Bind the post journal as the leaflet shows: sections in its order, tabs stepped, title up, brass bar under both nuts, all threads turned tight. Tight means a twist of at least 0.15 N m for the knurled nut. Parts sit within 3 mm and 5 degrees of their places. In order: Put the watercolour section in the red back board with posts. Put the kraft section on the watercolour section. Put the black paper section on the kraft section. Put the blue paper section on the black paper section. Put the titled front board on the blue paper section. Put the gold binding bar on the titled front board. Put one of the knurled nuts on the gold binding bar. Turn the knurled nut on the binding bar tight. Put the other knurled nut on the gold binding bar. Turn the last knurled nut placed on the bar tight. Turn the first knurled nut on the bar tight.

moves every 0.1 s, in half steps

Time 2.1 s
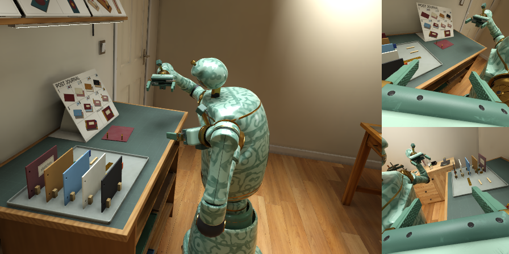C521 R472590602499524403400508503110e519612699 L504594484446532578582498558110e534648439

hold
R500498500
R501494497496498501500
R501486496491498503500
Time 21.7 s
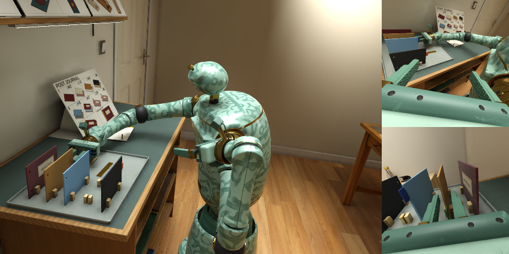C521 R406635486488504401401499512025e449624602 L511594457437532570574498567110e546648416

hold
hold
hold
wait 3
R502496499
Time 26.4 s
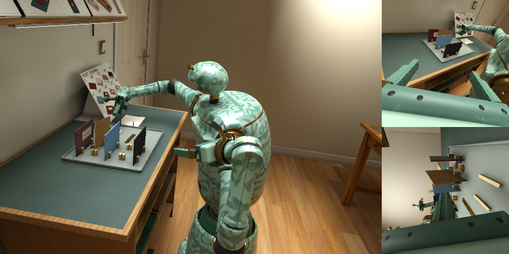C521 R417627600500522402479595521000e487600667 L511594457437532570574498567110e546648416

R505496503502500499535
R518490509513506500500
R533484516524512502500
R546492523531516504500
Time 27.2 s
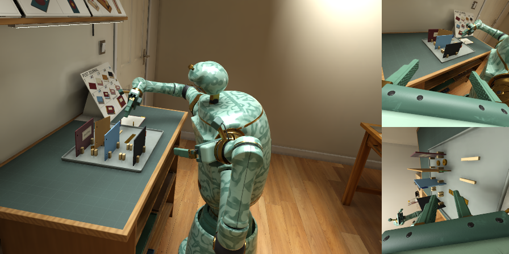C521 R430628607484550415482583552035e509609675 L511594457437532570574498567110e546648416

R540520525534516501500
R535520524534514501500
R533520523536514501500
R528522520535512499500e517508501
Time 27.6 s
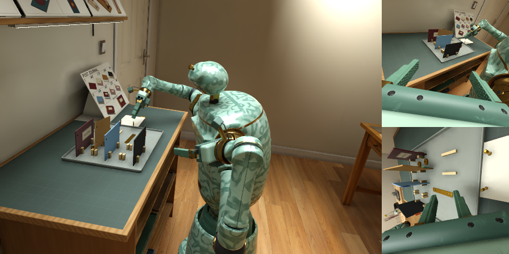C521 R439633613472572436489564576035e518612676 L511593457437532570574498567110e546648416

R523522520535512497500
R521518518535512497500
R518516517537510496500
R515514514537510496500
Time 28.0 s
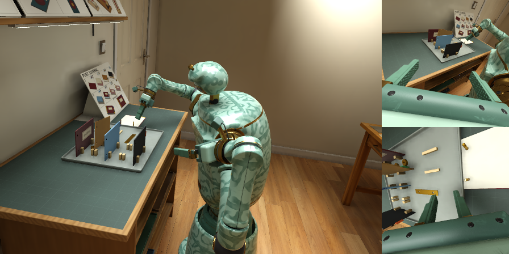C521 R444637617469586460498542591035e519612676 L511593457436532570574498567110e546648416

R513512513537510496500
R510510511537510496500
R508512512535510497500
R508520512535510497500
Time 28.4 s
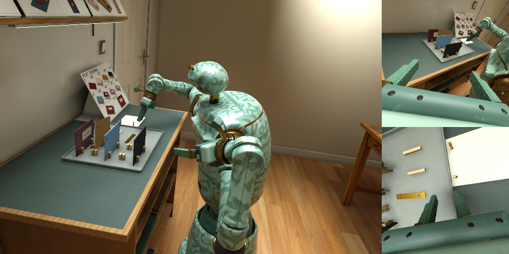C521 R446640620468594487506516599035e513607676 L511593457436532570574498567110e546648416

R508526510533510497500
R504518505520506497500
hold
hold
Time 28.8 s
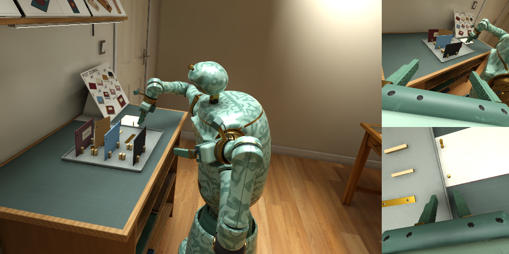C521 R446644621469595503511500599035e508605675 L511594457437532570574498567110e546648416

R502498499500500500500
hold
R500500500
R500504500
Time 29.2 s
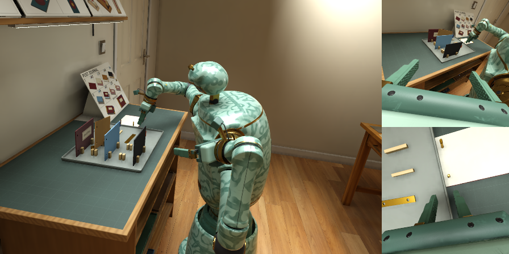C521 R446644621469595503511500599035e507605675 L511593457437532570574498567110e546648416

R501508502
R501510502
R501510502
R501510502
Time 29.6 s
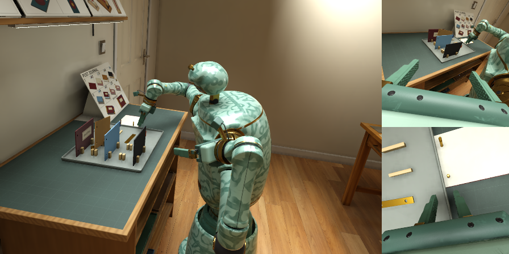C521 R446646621470595503511500599035e508605675 L511593457437532570574498567110e546648416

R503512501
R502512499
R500510500
R500508500
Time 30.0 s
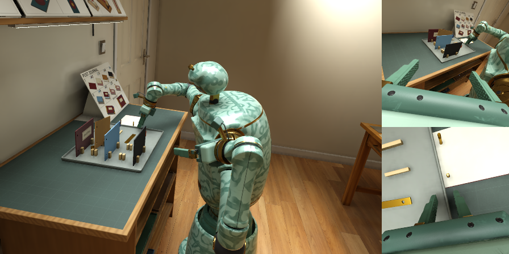C521 R446648621469595503511500599035e509606675 L511593457437532570574498567110e546648416

R501510502
R500510500
R500508500
R502508499
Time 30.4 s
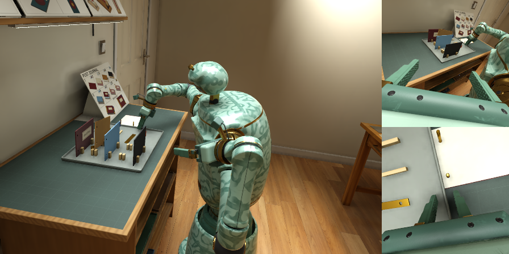C521 R446651622469595503511500599035e509606675 L511593457437532570574498567110e546648416

R502508499
hold
hold
R501500502503500501465
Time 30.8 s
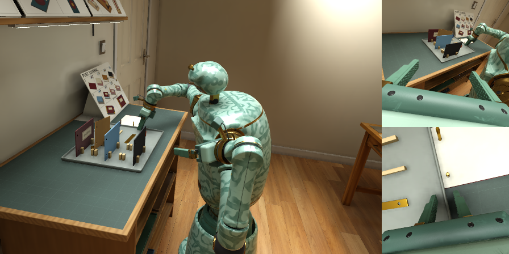C521 R446652621469595503511500599035e509606675 L511593457437532570574498567110e546648416

hold
R500500500500500500500
hold
hold
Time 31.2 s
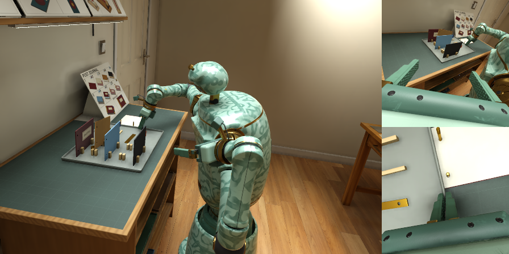C521 R446652621469595504511500599005e509606675 L511593457437532570574498567110e546648416

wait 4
R501500496
R498500488
R498500475
R497500465
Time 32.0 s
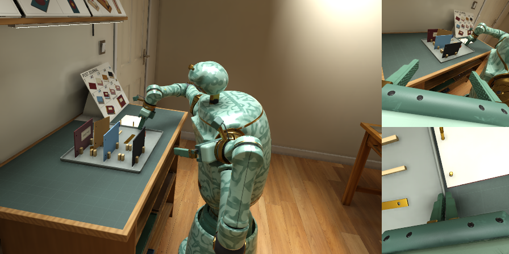C521 R446652619469595504512500599005e506605675 L511593457437532570574498567110e546648416

R495500453
R494500443
R493500437
R493500435e431476470
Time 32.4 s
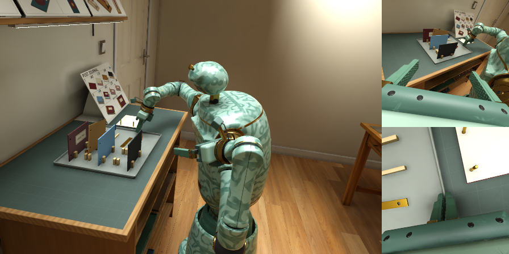C521 R445652608469595504513500599005e493602670 L511593457436532570574498568110e546648416

R492500437
R493500441
R495500449500498500500
R496500457
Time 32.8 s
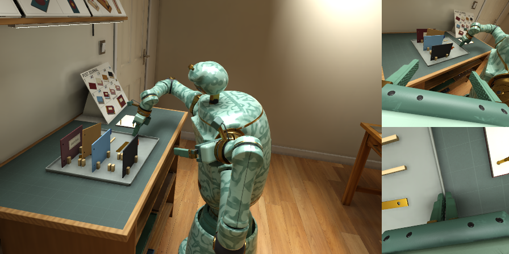C521 R443652595469595504513499599005e480598663 L511593457436532570574498568110e546648416

R497500472
hold
R501498497
hold
hold
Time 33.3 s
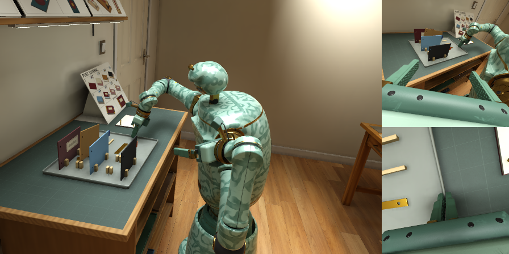C521 R443652592469595504512500599005e476597660 L511593457437532570574498567110e546648416

R500498494
R499500484
R497498467
R497498453
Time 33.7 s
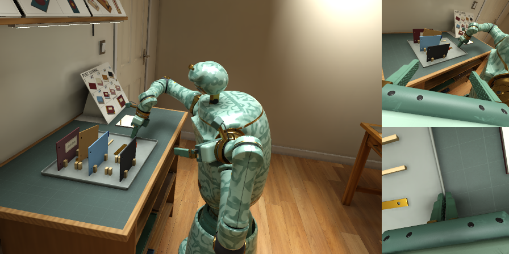C521 R443652589470595504513500599005e473596657 L511593457436532570574498567110e546648416

R495498441
R494498432
R492498427
R492498425e451488430
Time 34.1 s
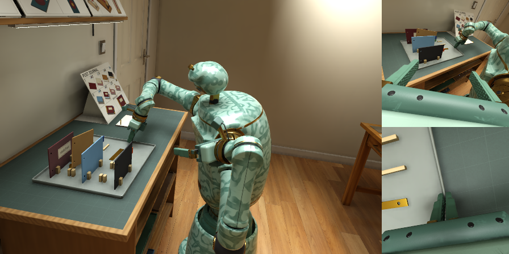C521 R441652575470595505513499599005e462595644 L511593457436532570574498568110e546648416

R493498424e456488426
R494498426
R494498432499498503500
R494498439
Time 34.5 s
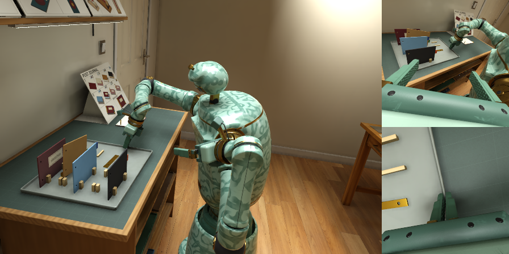C521 R440652559470595505513499599005e453593628 L511594457437532570574498568110e546648416

R494498445
R495498453
R497498465
R500498475
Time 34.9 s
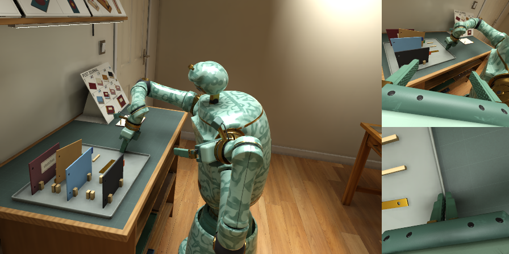C521 R439652549470595504513500599005e450593618 L511594457436532570574498568110e546648416

R501498483
hold
hold
R500498500500498500535
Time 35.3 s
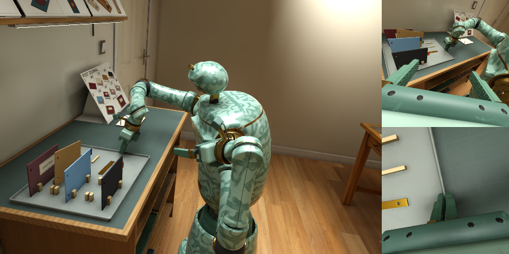C521 R439652547470595504513500599005e449593616 L511593457437532570574498567110e546648416

hold
hold
hold
hold
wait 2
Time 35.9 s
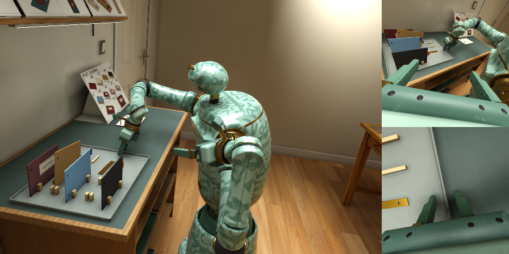C521 R439652546470595504512500599040e449593616 L511594457437532570574498567110e546648416

R501480502
R500448506499496503500
R499440530497486503500
R496454563497474505500
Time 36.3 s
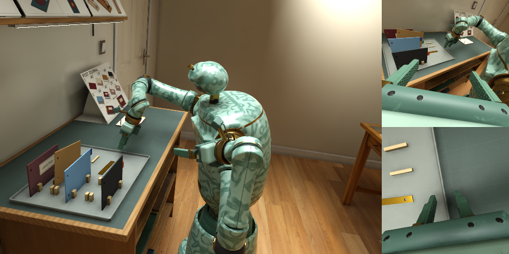C521 R439643549468595502507501600040e451589621 L511594457437532570574498567110e546648417

R495470586496468506500
R497478598494466506500
R500482601494464506500
R502484601496464508500
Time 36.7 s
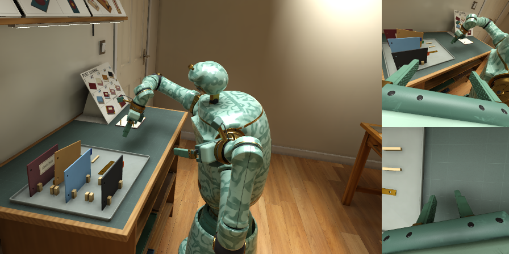C521 R438638569465593488481505598040e465591647 L511594457437532570574498567110e546648417

R505488597496466508500
R506490593496466506500
R506494587496466508500
R505496583494464508500
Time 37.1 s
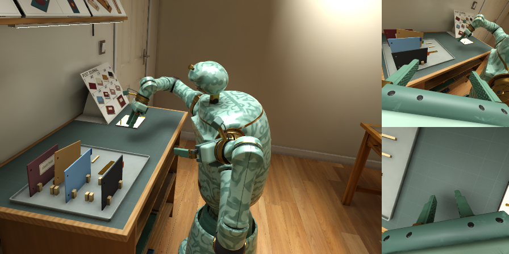C521 R438636589464590476456506590040e488598668 L511593457437532570574498567110e546648417

R505498578494464508500
R504500575494466508500
R505500570494466508500
R503500566495464510500e564522514
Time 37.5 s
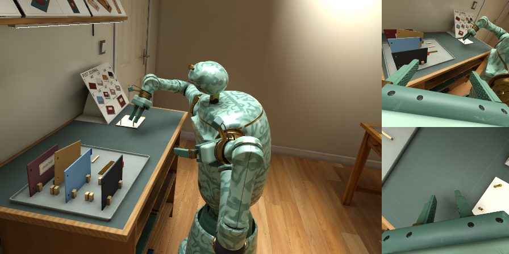C521 R439636606467586462433507574040e509604675 L511593457437532570574498567110e546648417

R501500565495464510500e549520509
R496500563497466509500e533514504
R494498559497466509500e522508501
R493498555494464508500e511504501
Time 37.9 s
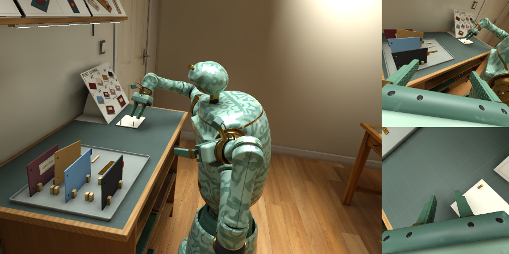C521 R439636618471583452418504557040e517608677 L511593457436532570574498567110e546648416

R493504549494464508500e503502501
R493510540495464510500
R494510525496474508500
R498504511
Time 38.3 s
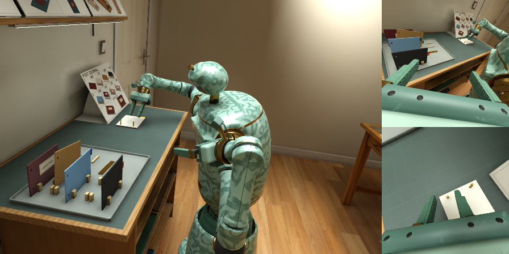C521 R437637628481579441405500532040e517608677 L511593457436532570574498567110e546648416

R501500502
hold
hold
R499508498
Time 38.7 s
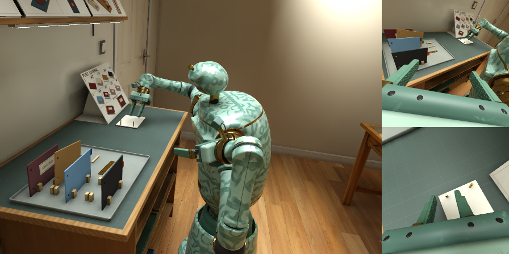C521 R437637628481579441405500531040e517608677 L511593457437532570574498567110e546648416

R497524492
R498534488
R498536488
R497534491502500499500
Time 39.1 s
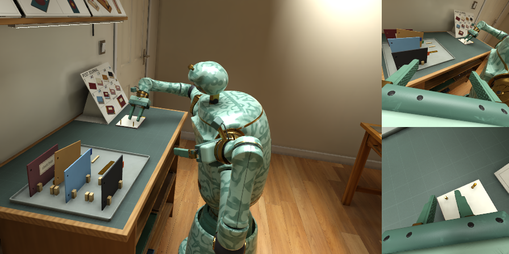C521 R436644626481579441405500531040e516608676 L511594457437532570574498567110e546648416

R497534491
R499526492
hold
hold
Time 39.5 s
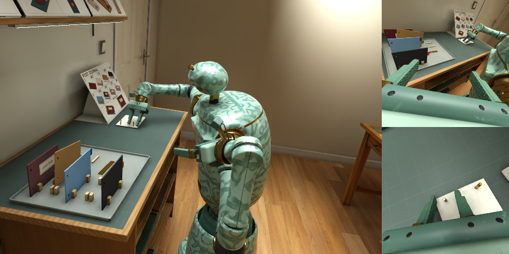C521 R436649625481579442405500531040e516607676 L511593457437532570574498567110e546648416

R500500500501500502460
R500500500
hold
hold
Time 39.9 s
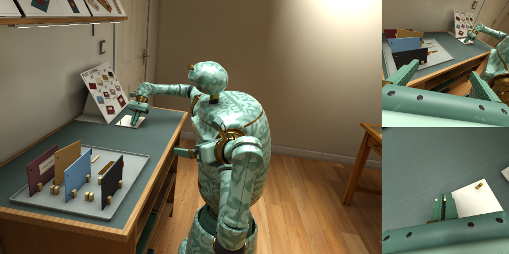C521 R436649625481579442405499531005e516608676 L511593457437532570574498567110e546648416

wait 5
R501498497
R502496489
R503494478
R504494467500500500500
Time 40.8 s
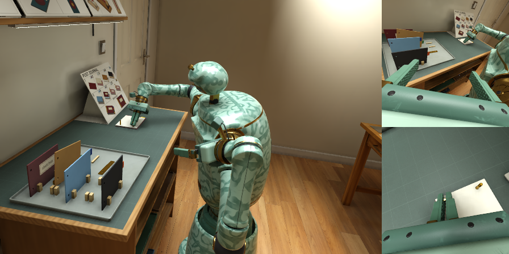C521 R436649622481579442405500531005e515607676 L511593457437532570574498567110e546648416

R507496451
R509496438
R507496428
R508498423500502500500
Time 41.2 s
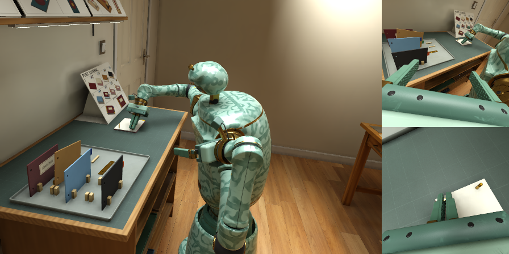C521 R438648607481579442405500531005e511606676 L511593457436532570574498567110e546648416

R509498421
R511498420
R510498423
R509498425
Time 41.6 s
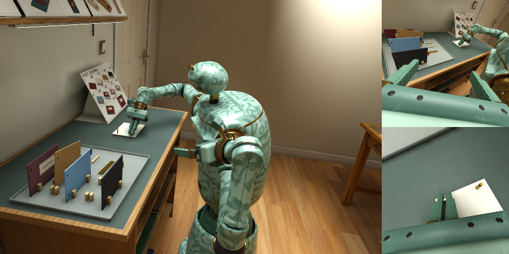C521 R440648590481579442405500532005e502605674 L511593457437532570574498567110e546648416

R510498429
R509498434500502500500
R507500445e454486482
R504500456
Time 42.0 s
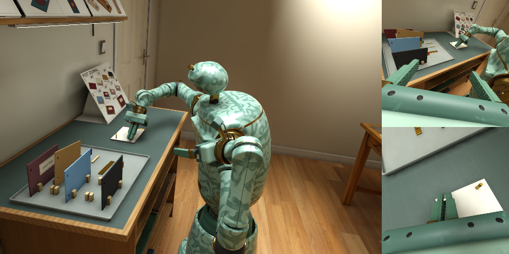C521 R441649576481579442406501533005e492603670 L511594457436532570574498568110e546648416

R504500469
R506502479
R502500489
hold
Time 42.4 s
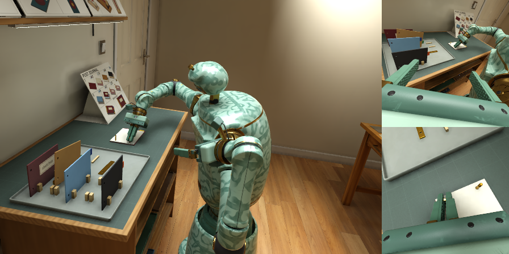C521 R442649572480579442406500533005e487601667 L511594457437532570574498567110e546648416

hold
R502500499502500499520
hold
R500500500500500500500
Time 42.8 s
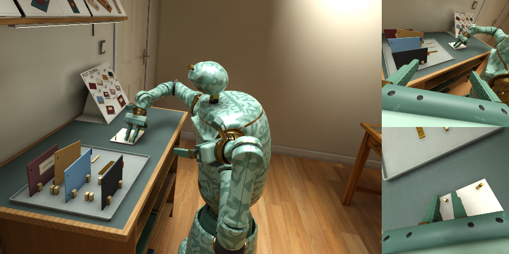C521 R442649572480580443406500533025e487601667 L511594457437532570574498567110e546648416

hold
hold
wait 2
R502478499498498501500
R499448496496498501500
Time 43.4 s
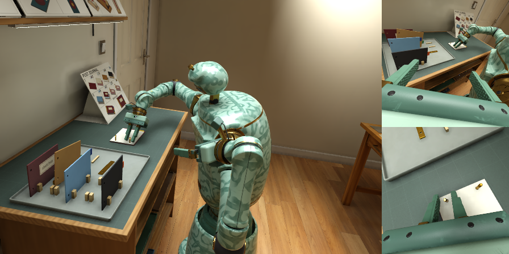C521 R442648572481579442405500532025e487601667 L511594457437532570574498567110e546648416

R486438484488494502500
R471450465477488501500
R461464452470484499500
R456470443466484501500
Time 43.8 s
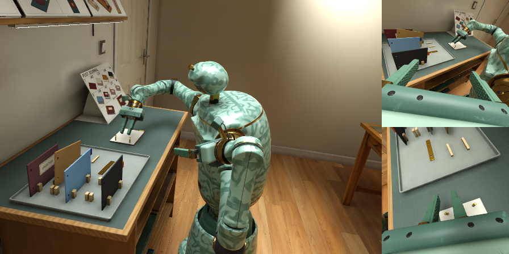C521 R437637566485570430403504525025e483600665 L511594457436532570574498567110e546648416

R453472436465486503500
R449472429466486505500e447508461
R444472422464488506500e442514454
R442474416464492506500
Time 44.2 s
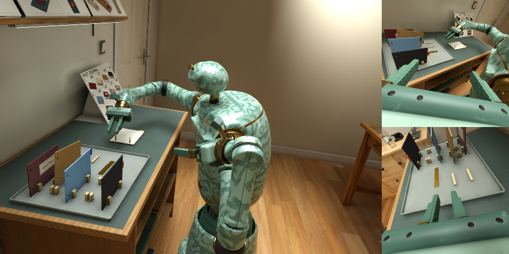C521 R426630550493550414401507512025e472602656 L511594457436532570574498568110e546648416

R444478409464496506500
R447480406462498506500
R453480404463504508500
R457480403465508508500
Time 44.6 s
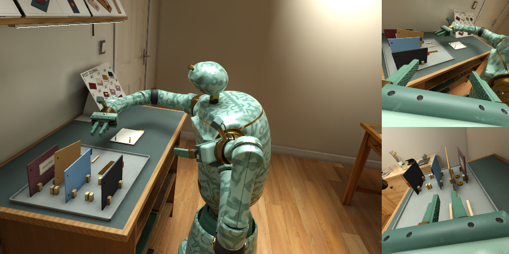C521 R414626530493525403401505509025e460612642 L511594457436532570574498568110e546648416

R466490410467508507500
R475508420470508506500
R486514446480508504500
hold
